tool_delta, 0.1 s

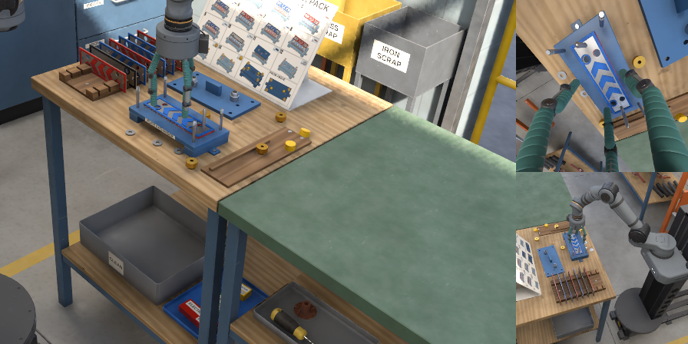R -114 870 1532, 0 100 0, 49 0 87, 89. Base. Camera 1812, 6 57 82, 100 -10 0

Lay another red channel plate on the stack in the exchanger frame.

R509503466501501462500
